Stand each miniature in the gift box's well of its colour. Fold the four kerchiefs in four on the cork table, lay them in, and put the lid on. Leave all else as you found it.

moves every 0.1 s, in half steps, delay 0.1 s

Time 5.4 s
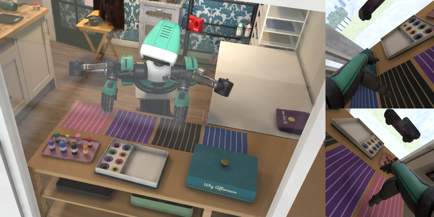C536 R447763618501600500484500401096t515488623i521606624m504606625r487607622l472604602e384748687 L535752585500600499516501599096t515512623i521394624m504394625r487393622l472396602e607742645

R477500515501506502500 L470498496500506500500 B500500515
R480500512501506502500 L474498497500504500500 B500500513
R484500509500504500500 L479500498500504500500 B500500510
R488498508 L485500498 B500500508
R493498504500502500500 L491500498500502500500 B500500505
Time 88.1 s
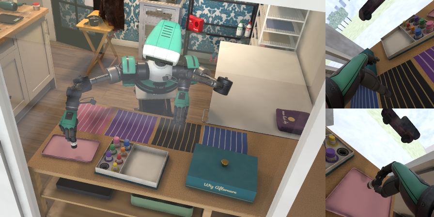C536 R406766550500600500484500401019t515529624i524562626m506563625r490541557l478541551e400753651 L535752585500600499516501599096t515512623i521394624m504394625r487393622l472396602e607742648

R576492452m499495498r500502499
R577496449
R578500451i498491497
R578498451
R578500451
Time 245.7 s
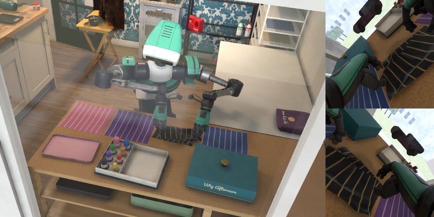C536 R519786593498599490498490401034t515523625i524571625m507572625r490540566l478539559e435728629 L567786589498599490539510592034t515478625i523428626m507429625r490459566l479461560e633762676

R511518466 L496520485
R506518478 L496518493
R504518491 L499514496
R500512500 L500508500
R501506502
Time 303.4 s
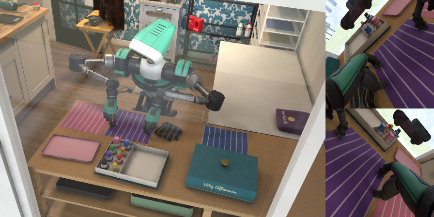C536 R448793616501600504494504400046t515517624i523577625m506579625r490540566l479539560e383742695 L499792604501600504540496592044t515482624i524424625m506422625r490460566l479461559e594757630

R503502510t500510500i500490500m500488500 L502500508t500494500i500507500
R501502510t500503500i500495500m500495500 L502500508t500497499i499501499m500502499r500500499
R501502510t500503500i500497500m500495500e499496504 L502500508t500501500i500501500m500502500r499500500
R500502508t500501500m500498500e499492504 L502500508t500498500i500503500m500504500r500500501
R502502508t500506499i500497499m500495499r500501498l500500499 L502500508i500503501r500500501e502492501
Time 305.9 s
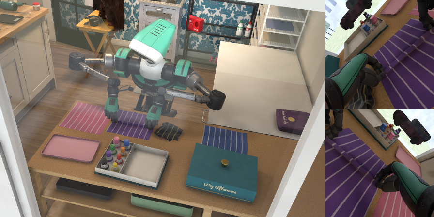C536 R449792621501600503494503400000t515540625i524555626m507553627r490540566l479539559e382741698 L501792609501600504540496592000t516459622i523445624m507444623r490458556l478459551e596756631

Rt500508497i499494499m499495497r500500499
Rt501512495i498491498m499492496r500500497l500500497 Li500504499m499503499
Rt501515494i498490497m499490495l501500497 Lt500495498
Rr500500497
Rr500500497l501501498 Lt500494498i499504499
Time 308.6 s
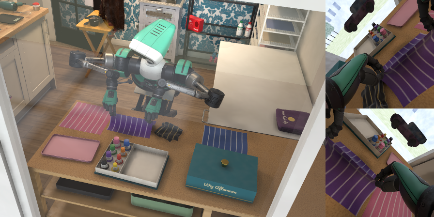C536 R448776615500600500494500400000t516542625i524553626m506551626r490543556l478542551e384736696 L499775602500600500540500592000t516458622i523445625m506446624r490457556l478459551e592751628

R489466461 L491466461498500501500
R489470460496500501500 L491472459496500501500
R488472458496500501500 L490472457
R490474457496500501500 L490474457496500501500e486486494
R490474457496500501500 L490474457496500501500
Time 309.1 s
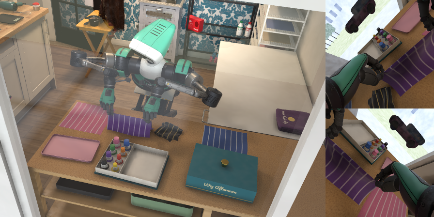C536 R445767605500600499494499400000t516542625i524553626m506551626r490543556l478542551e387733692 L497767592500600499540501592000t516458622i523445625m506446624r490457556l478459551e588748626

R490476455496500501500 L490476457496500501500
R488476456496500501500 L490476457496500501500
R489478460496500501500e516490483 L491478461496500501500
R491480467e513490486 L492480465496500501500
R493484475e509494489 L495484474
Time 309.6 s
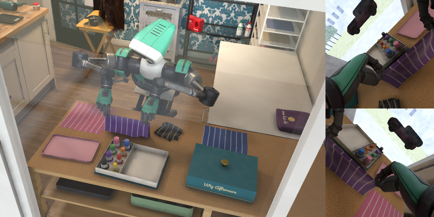C536 R443762594499600496494496400000t516542625i524553626m506551626r490543556l478542551e391731686 L494761582500600497540503591000t516458622i523445625m506446624r490457556l478459551e583746624

R495488483498500501500e506498492 L497488482
R497494490e503498497 L498494492498500501500
R499498498498500501500
hold
L502498499
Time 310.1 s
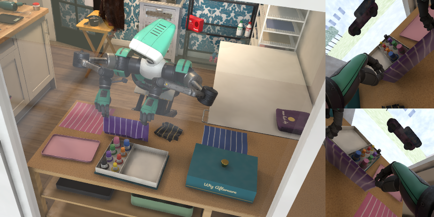C536 R442759590499600496494495400000t516542625i524553626m506551626r490543556l478542551e393730684 L493759577499600495540505591000t516458622i523445625m506446624r490457556l478459551e581745623

hold
R500498500
hold
hold
hold
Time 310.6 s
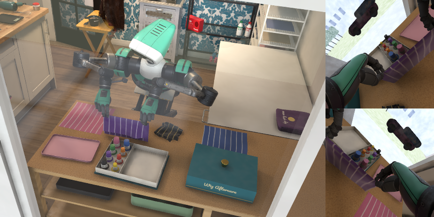C536 R442759590499600495494495400000t516542625i524553626m506551626r490543556l478542551e393730684 L493759577499600495540505591000t516458622i523445625m506446624r490457556l478459551e581745623

hold
hold
hold
hold
hold
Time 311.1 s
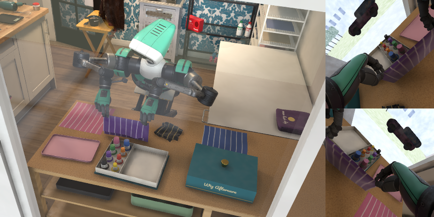C536 R442759590499600495494495400000t516542625i524553626m506551626r490543556l478542551e393730684 L493759577499600495540505591000t516458622i523445625m506446624r490457556l478459551e581745623

hold
R503508510498500501500 L503508510498500501500
R505518517 L503518518
R506528529496500501500 L506528529496500501500
R508534535496500501500 L508532535494500502500
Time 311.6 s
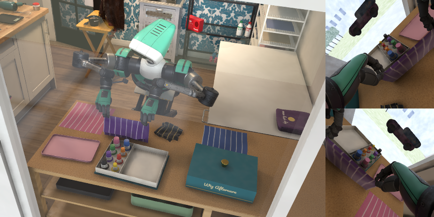C536 R442762592498600494494494400000t516542625i524553626m506551626r490543556l478542551e392731685 L494761579499600494540506591000t516458622i523445625m506446624r490457556l478459551e582746624

R509538539494500502500 L511538539
R509538539 L511538539496500501500
R509536539496500499500 L509536539
R509536539e484508525 L509536539496500501500e524508512
R511536540496500501500 L509536541
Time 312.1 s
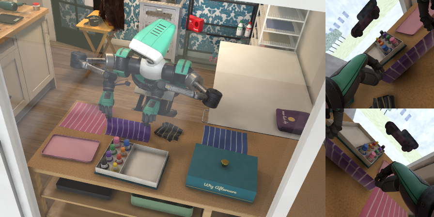C536 R444771601498599490494489401000t516542625i524553626m506551626r490543556l478542551e387735691 L496770589497599490540510591000t516458622i523445625m506446624r490457556l478459551e589750626

R511536540 L509536541498500501500
R511536540498500501500 L511536539498500501500
R509536539498500501500 L509538539496500501500
R509536541496500501500 L511536540
R509536541496500501500 L509536541496500499500
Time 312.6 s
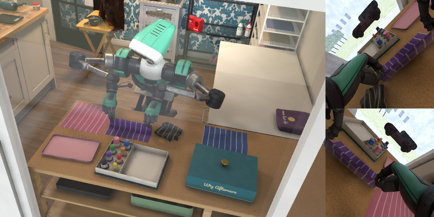C536 R447780611497599487494487401000t516542625i524553626m506551626r490543556l478542551e384738697 L498780598496599487540514591000t516458622i523445625m506446624r490457556l478459551e594753629

R509536541 L511534540
R509534539498500501500 L509534541498500501500
R508530537498500501500 L508530537498500501500
R509526533498500501500 L507526533
R507520527498500501500e495502512 L505520526
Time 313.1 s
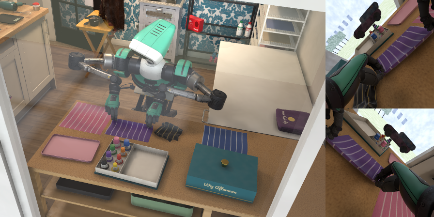C536 R449789620496599484494484402000t516542625i524553626m506551626r490543556l478542551e381742701 L500788608496599484540516590000t516458622i523445625m506446624r490457556l478459551e598757632

R505514519 L505514519500500500500
R503504510
hold
L500500500
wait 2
Rt501517492i498492496m499493495r499499501 L500500500498500501500t501489496i499507498m500505498
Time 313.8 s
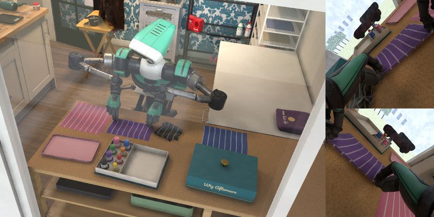C536 R450791623496599483494483402000t516542625i524553626m506551626r490543556l478542551e381742703 L501791611496599484540517590000t516458622i523445625m506446624r490457556l478459551e599758633

Rt499503497i499502499m500504498l500500502 L500498500t500501500i500498500m500496500r500502503l500501501
Rt499487500i500515501m501516500r500498505l501497505 Lt500515501i501487500m501486501r500501505l501502506
Rt499481500i500518500m501518501r500498509l501497506 Lt499519502i500484500m500483501r500502506l501502505
Rt499481501i500515500m500516501l501498506 Lt499517502i500486501l500501503
Ri500506499 Li500494501r500500502l500500502
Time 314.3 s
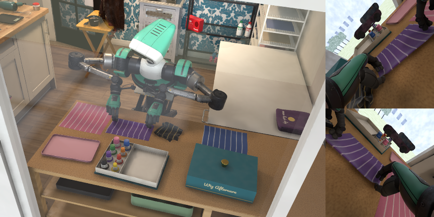C536 R450791623496599483494483402024t515529624i524568626m507566625r490540563l479539557e381742703 L501791611496598483540517590025t515472624i524432625m506432625r490459562l479461556e599758633

Rm500503500r500500502 L500500500t500503500r500500502
Rt500499500 Lr500500502
Lr500500502l500500502
Lr500500502
hold
R500498500 L500498500l501500501
hold
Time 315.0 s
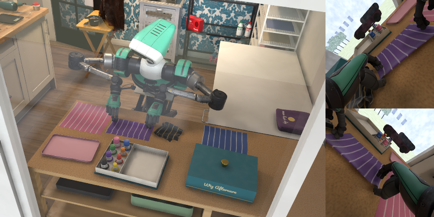C536 R450791623496599483494483402034t515522624i524571625m506571625r490540566l479539559e381742703 L501791611496598483540517590034t515477624i524429626m506428625r490459566l479461559e599758633

hold
R500498500 L500498500
R499496498 L499496498
R499492498 L499492498502500499500
R499482496504500499500 L499482496504500499500
R498474494506500498500 L501474496506500498500
R498470492508500498500 L500470494508500498500
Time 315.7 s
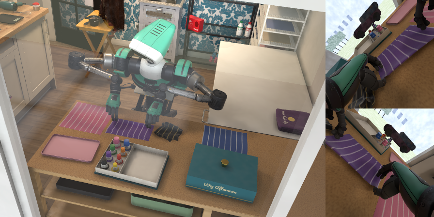C536 R450789623496599485494485401034t515522624i524571625m506571625r490540566l479539559e381742703 L501788610496599485540516591034t515477624i524429626m506428625r490459566l479461560e598757632

R499478496 L498476494e495482495
L498488499504500499500
hold
hold
hold
R502496493502492499500t500494500i500506500m500506500 L498494501t500501500i500499499m500499500
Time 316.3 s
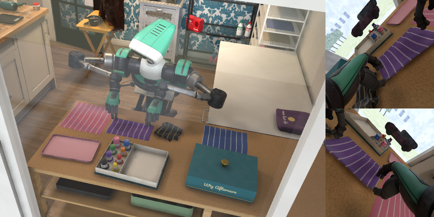C536 R449785622497599488494488401034t515522624i524571625m506571625r490540566l479539559e381740702 L501785610497599488540512591034t515477624i524429626m506428625r490459566l479461560e597754632

R505492486504482499500t500488500i500512500m500512500 L496488501502500501500
R508490477504472499500 L491482505i500499500
R508488471504466499500 L489480505504500501500
R510486468504462499500t500498500 L483482507504498501500
R509486466504460499500 L479486508504496501500
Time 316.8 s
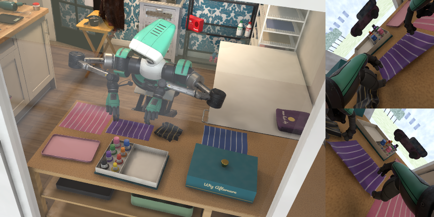C536 R451783617500600491514491401057t515511624i524583625m506583625r490540566l479539559e381740701 L499781610497599491539510591036t515478624i524428626m506427625r490459566l479461560e596753630

R510486468504460499500e508492483 L477490508502494499500
R507484467506462498500 L475494507502492499500
R510484468505462496500 L475498507502490499500
R510488468503462497500 L475500507502490499500
R510492470504460499500 L475500509500492500500
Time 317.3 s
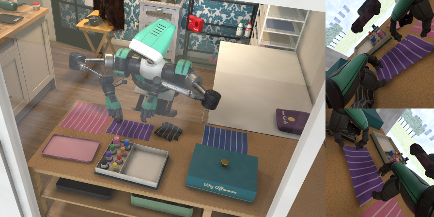C536 R454780609504600496546495412058t515510624i524583625m506583625r490540566l479539559e383739696 L493780612497600493533508594036t515478624i524428626m506427625r490459566l479461560e587752626

R512494470504460499500 L474500509500492500500
R518496468504460499500 L473502507500490500500
R523500464502462499500 L475502507501490498500
R526504466502462501500 L477504506501488498500
R528508465502462501500 L477504506500488500500e462490490
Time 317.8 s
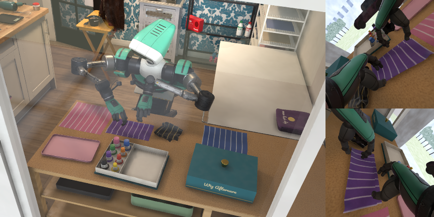C536 R458779601505600501573497432058t515510624i524583625m506583625r490540566l479539559e388742686 L487780614499600493526507596036t515478624i524428626m506427625r490459566l479461560e577752622

R531512469502460501500e543508445 L477504506498488501500e465486493
R531512469501460502500 L479504506500488500500e467482495
R528512474501460502500 L479504506500488500500e467482495
R525518478502462501500 L481506505500488500500e467482495
R526528482501470502500 L480504503500488500500e470482496
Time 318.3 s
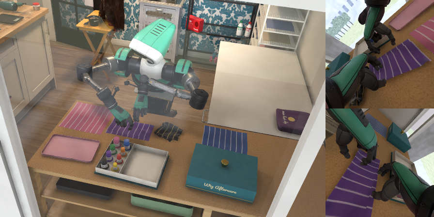C536 R466782594502600505592500461058t515510624i524583625m506583625r490540566l479539559e399745672 L481782616499600493515507599036t515478624i524428626m506427625r490459566l479461560e568748620

R525534485500478500500 L482504503500490500500e475480499
R521532492500486500500 L487502504500492500500e481482499
R512526499500490500500 L493502504e490484501
R506516500 L496502501500498500500e496488501
Le500494500
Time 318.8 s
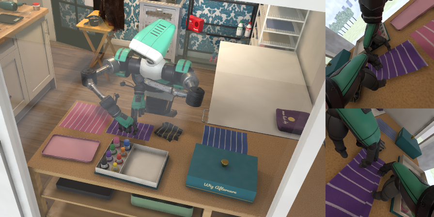C536 R470790591501600506597500477058t515510624i524583625m506583625r490540566l479539559e407749665 L478783616500600493508507599036t515478624i524428626m506427625r490459566l479461560e562744619

hold
hold
L500496500
hold
L501498502
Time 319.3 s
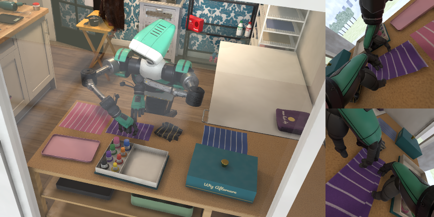C536 R470790591501600505597500476058t515510624i524583625m506583625r490540566l479539559e407749665 L478783616500600493508507599036t515478624i524428626m506427625r490459566l479461560e562743619

R499500502 L501498502
hold
hold
hold
R501502502500496500500
R501506504499494498500
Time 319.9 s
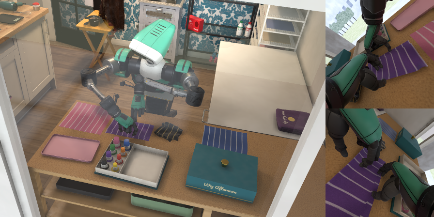C536 R470790592501600505597500476058t515510624i524583625m506583625r490540566l479539559e406749665 L478782616500600493508507599036t515478624i524428626m506427625r490459566l479461560e562743619

R501510504
R501508502500498500500
R501504502
hold
hold
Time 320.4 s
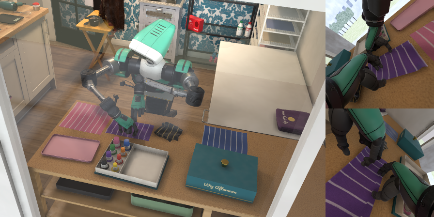C536 R470791592501600505598500479058t515510624i524583625m506583625r490540566l479539559e407751665 L478782616500600493508507599036t515478624i524428626m506427625r490459566l479461560e562743619

hold
R500504500
R500508500
hold
hold
hold
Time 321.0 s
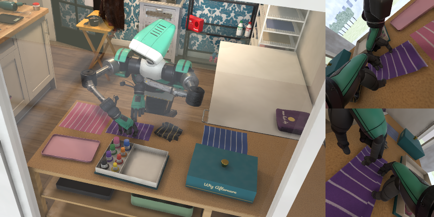C536 R470793592501600505598500479058t515510624i524583625m506583625r490540566l479539559e407751665 L478783616500600493508507599036t515478624i524428626m506427625r490459566l479461560e562743619

R501500502
hold
R500502500
hold
hold
hold
Rm500500501
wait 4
R496502501t500506500i500494500m500494500
R494502502t500512500i500488500m500489500
R492502502t500512500i500488500m500488500
R490502503t500511500i500488500m500487500
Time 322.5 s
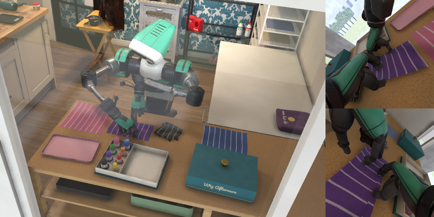C536 R470793592502600505598499479048t515516624i524577625m507580626r490540566l479539559e406751665 L478782617500600493508507599036t515478624i524428626m506427625r490459566l479461560e562743619

R490502503t500509500i500495500m500489499
R490502503t500502500i500495500m500494499
R492502502t500503500m500495499
R492502502t500502499m499498499
R492502502t501507498i499496499m499496499r500500498l500501498
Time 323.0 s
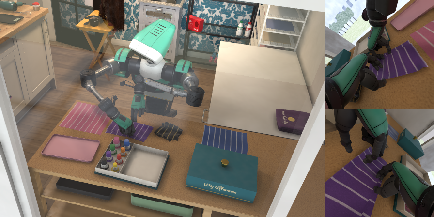C536 R468793593502600505598499479025t515527624i524566625m507568625r490540566l479539559e405752666 L478782617500600493508507599036t515478624i524428626m506427625r490459566l479461560e562743619

R490500503t501512497i499493498m499494498r500500497l501500497
R492500502r500500497l501500497
R494500502m500496499r500500497l501501498
Ri499498500r500500497l501500498
Rt500499501m500499501l500500498
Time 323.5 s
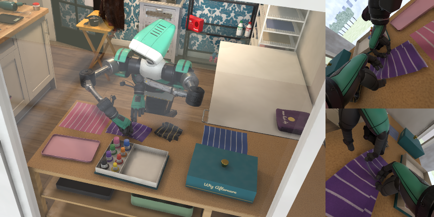C536 R466793593501600505598500479006t516539621i523560624m506561623r490540562l479539556e404752667 L478783616500600493508507599036t515478624i524428626m506427625r490459566l479461560e562743619

Rt499496501i500500501m500501501r500500497l500500498
Rt499496502
Rt499496502r500501499l500501499
R500500500t500492502i501506501m501505502r500499504l500499504
R498500501499500498500t500502501i501498501m501498501r500500507l500499506
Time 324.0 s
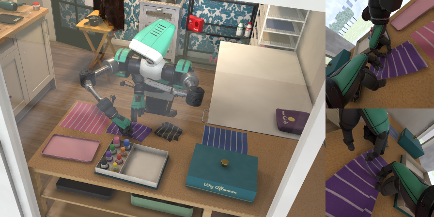C536 R466793593501600505598500479011t515535624i523559624m506561624r490541559l479540553e404752667 L478782617500600493508507599036t515478624i524428626m506427625r490459566l479461560e562743619

R496500501498500494500
R494500502498500492500m500496500
R494500502t500505500i500494500m500495500
R496500501t500505500i500494500
R496500501t500505500i500494500m500495500
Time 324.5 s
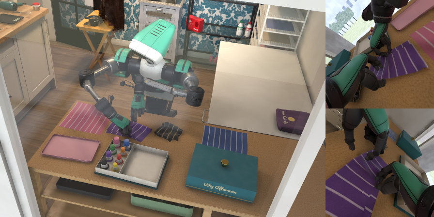C536 R465793593505600504598496479004t515537625i524556626m507557625r490540566l478539559e403753668 L478783617500600493508507599036t515478624i524428626m506427625r490459566l479461560e562743619

Rt500505500i499493499m500495500
Rt500506500i499493498m500495500
Rt500505500m500495500
Rt500505499m500494500
Rt500504498i499498499m499498499
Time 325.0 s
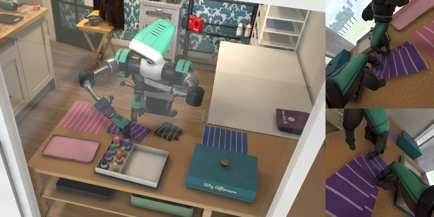C536 R465792593505600504598496479000t515542626i525550625m507552626r490540566l478539559e403753668 L478782617500600493508507599036t515478624i524428626m506427625r490459566l479461560e562743619

Rt501511496i498494498m499494497r500500499l500500499
Rt501516495i497492497m499492496r500500497l501500497
Rt502517495i497491497
Rm499492496r500500497l501501497
Rt502519493i497490496m498491495r500500497l501501498
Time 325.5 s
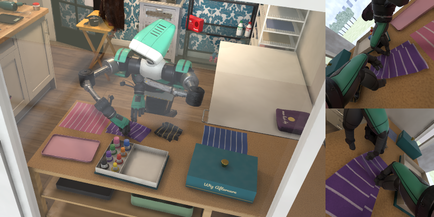C536 R465792593505600504598496479000t515544625i524549625m507551626r490540563l479539557e403753668 L478782617500600493508507599036t515478624i524428626m506427625r490459566l479461560e562743619

R501498502t502521492m498490495l500500498
R502492501501500502500i496491496r500500497l500500498
R504486499501502504500m499490495l500500498e504484499
R506482498r500501497l500501498e505480496
R506478498501502504500l500501498 L501498502
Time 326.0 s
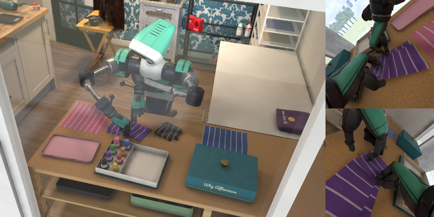C536 R465791593504600505598497479000t514545625i524548625m505550626r490540559l479540553e403752668 L478782616500600493508507599036t515478624i524428626m506427625r490459566l479461560e562743619

R506480500501502504500r500501498
R504484501l500501499
R504490501501502502500r499501499l500501499
Rt501498499i499502500m502501499r499500502l500500502
R500498500r500499505l501498505
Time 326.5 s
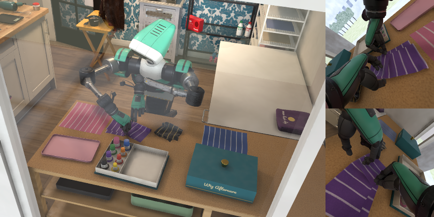C536 R466787593501600505597500477000t514546625i524549625m505550626r490542557l478542551e404749667 L478782617500600493508507599036t515478624i524428626m506427625r490459566l479461560e562743619

Rr500499506l501498506
Rt501504499i499498499m500497499
Rt501505499r500500501l500500501
R500498500500504500500t501502499i501500500m499500500 L506498500500502500500
R500496500498512501500t501492500i501508501m500509500r500500501l500500501 L516496500500508500500
